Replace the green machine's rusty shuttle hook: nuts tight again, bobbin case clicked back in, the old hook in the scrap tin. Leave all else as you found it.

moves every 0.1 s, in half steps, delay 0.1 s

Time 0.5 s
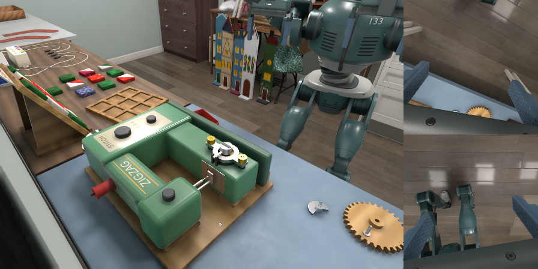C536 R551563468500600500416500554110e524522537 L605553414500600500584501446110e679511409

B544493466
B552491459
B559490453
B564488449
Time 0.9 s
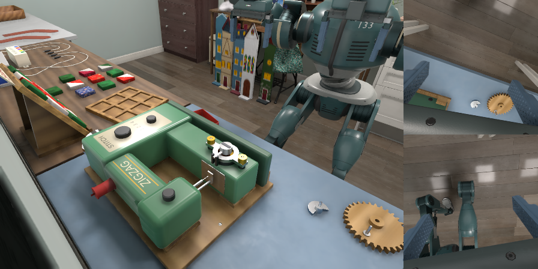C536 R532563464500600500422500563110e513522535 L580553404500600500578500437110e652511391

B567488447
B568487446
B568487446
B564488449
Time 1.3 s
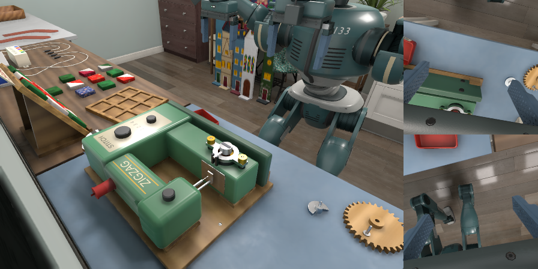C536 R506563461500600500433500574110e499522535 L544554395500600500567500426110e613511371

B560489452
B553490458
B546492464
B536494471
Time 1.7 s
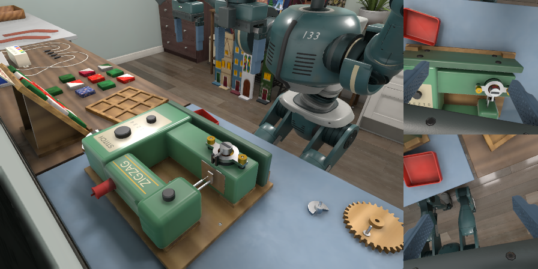C536 R484563463500600500443500582110e487522537 L513554392500600500557500418110e580511359

B525496479
B514498489
hold
hold
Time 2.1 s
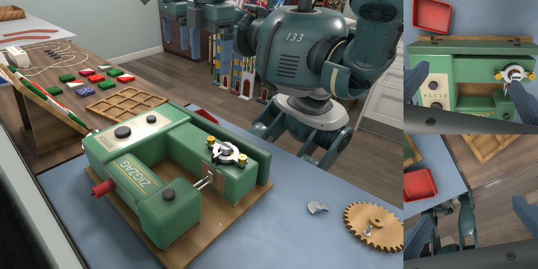C536 R478563464500600500446500584110e483522538 L504554392500600500554500416110e569511357

hold
hold
hold
hold
hold
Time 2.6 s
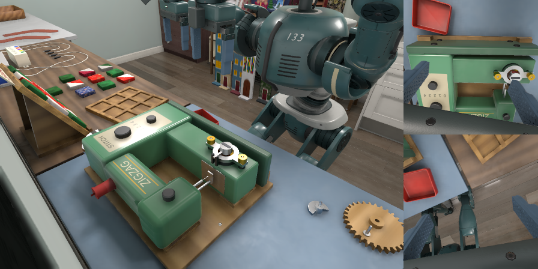C536 R478563464500600500446500584110e483522538 L505553392500600500554500416110e569511357

L504512484500498500460
L508526465500494500460
L511544442500490500460
L516556426500486500460
L519564417500484500460e541532454
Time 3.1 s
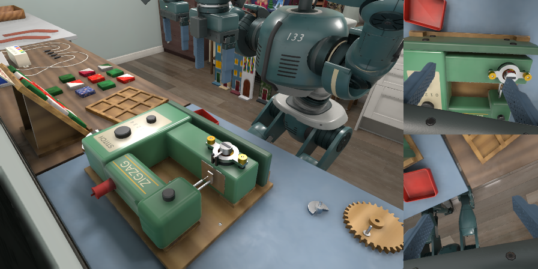C536 R478563464500600500446500584110e483522538 L506560383500600500558500419084e574516350

L521566413500484500462
L520562415498486499500
L519560421498486499500
L513546439500488500500
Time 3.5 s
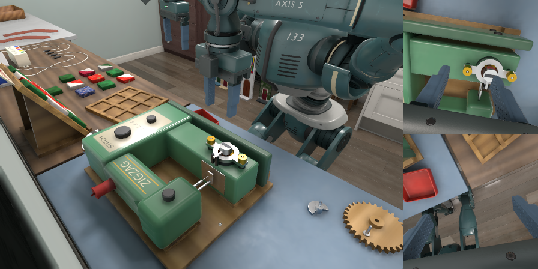C536 R478563464500600500446500584110e483522538 L510572368500600500566500425053e580522343

L510532457500492500500
L505514478
hold
L500500500
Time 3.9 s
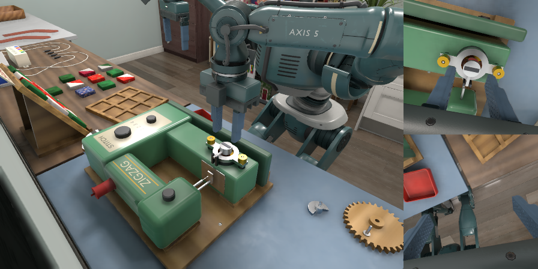C536 R478563464500600500446500584110e483522538 L513579358500600500570500429042e585527339

hold
L499502502
L499514502
L500528500e501504498
L502536501
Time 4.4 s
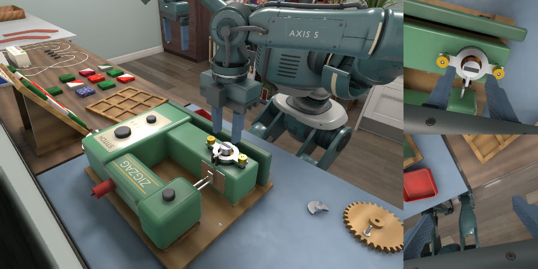C536 R478563464500600500446500584110e483522538 L513581358500600500570500429042e585528339

L502532501
L500526500
L500518500
L500510500
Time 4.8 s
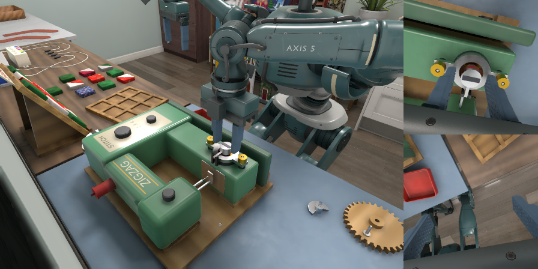C536 R478563464500600500446500584110e483522538 L513587358500600500570500429042e584529338

L500504500
L500502500
L500502500500500500460
L500500500500500500460
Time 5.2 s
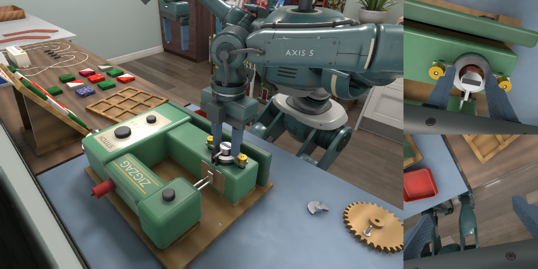C536 R478563464500600500446500584110e483522538 L513589358500600500570500429041e584530338

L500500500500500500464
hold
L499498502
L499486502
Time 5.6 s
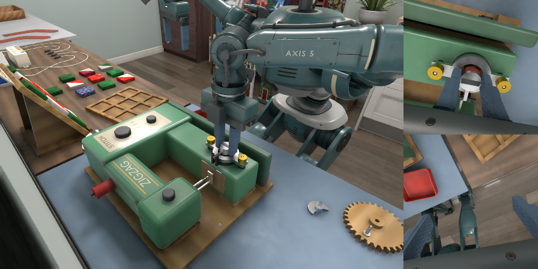C536 R478563464500600500446500584110e483522538 L513589358500600500571500429027e584530338

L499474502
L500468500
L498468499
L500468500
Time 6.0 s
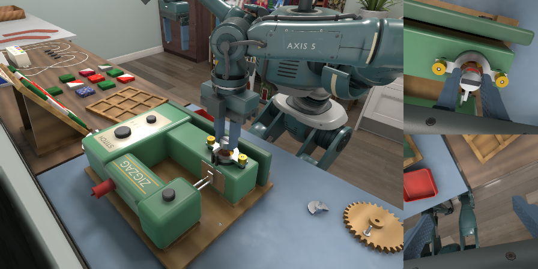C536 R478563464500600500446500584110e483522538 L513584358500600500570500429028e585528339

L500472500
L500482500
L500494500
hold
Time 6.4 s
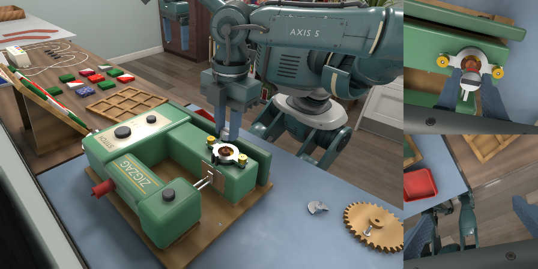C536 R478563464500600500446500584110e483522538 L513579358500600500570500429027e585527339

hold
hold
L512500511500518500500e509496500
L527500526500540500500e518498496
L546500544500566500500e527504492
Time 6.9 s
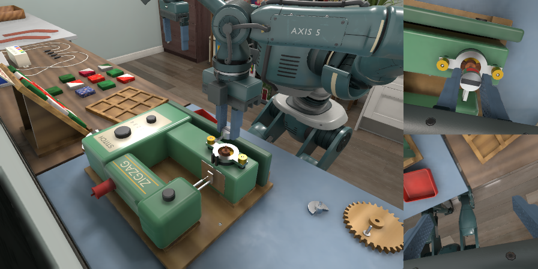C536 R478563464500600500446500584110e483522538 L515579361500600500560500420027e587526339

L560500556500584500500e534508489
L567500565500598500500e534510489
L569502566501602498500e528510490
L563512560501602498500e518514492
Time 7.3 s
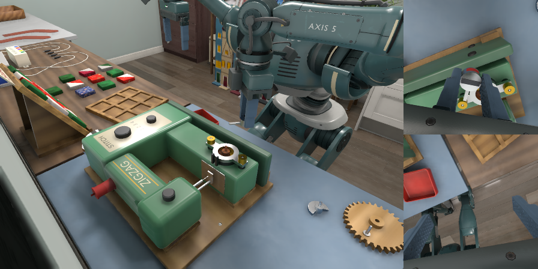C536 R478563464500600500446500584110e483522538 L526579372499600499507500400027e592528337

L554526551501604498500e510520490
L542542539501604498500e504526489
L534552530501604498500e500530488
L525562525501604498500e493536487
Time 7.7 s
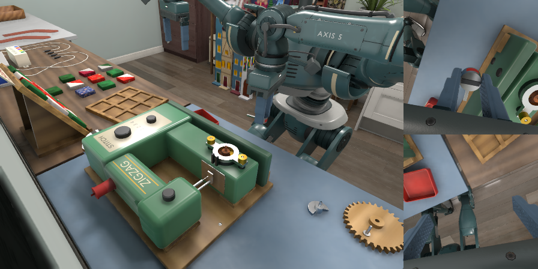C536 R478563464500600500446500584110e483522538 L538587383500600500430500428027e595533335

L519570520500604500500e489538487
L513578514500602500500e486542488
L510582510500602500500e489542487
L508582507500596500500e487544490
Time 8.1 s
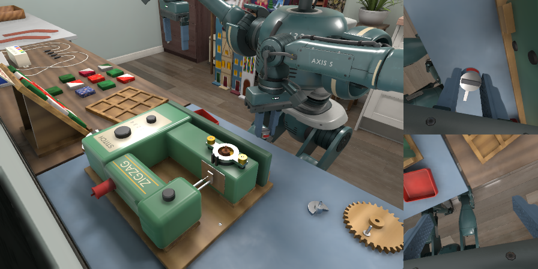C536 R478563464500600500446500584110e483522538 L540601386500600500401500485027e593539333

L504574505500586500500e485540494
L502558501500564500500e492532493
L500540500500538500500e496518495
L500526500500516500500
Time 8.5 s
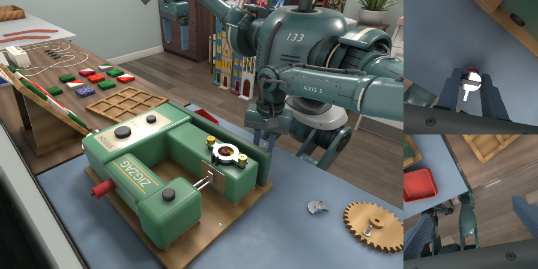C536 R478563464500600500446500584110e483522538 L541616386500600500409500541027e590548331

L500520500500506500500
hold
L500504500
hold
hold
L500504500
L500506500
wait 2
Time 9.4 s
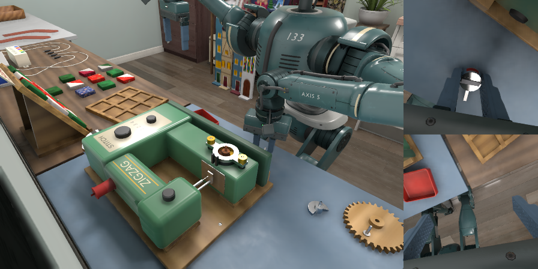C536 R478563464500600500446500584110e483522538 L541618386500600500410500543027e589550331

L500506500500498500515
hold
hold
hold
L500490500
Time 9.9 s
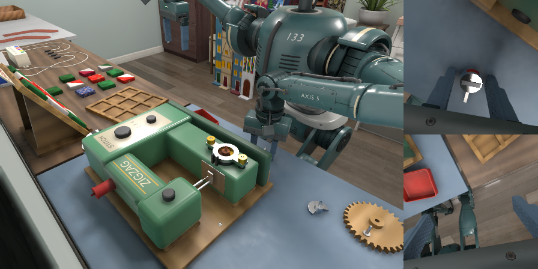C536 R478563464500600500446500584110e483522538 L541619386500600500410500543042e589550331

L500472500
L498448499500508500500
L499426497500520500500
L497410494500532500488
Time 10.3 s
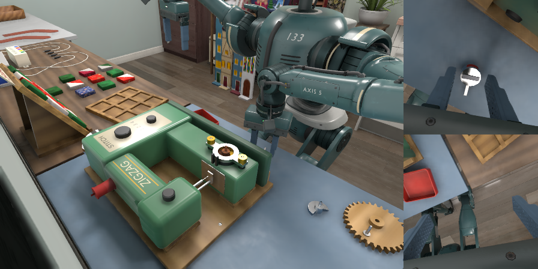C536 R478563464500600500446500584110e483522538 L541611386500600500411500546042e591546331

L492400489500540500500
L487398479500546500500e516462509
L482400467500548500500e516466509
L473416450500550500500
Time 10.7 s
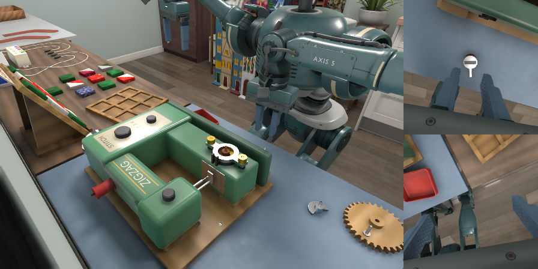C536 R478563464500600500446500584110e483522538 L539590383500600500429500570030e595539333

L460440432500550500500
L451466416498548499500
L446488408498544499500
L446502408500540500500e488512498
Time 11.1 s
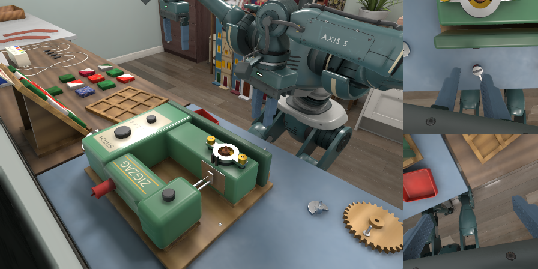C536 R478563464500600500446500584110e483522538 L531579368500600500457500590030e595540332

L448510412500538500500
L459516429497534501500
L472524455497528501500
L486524476497518501500
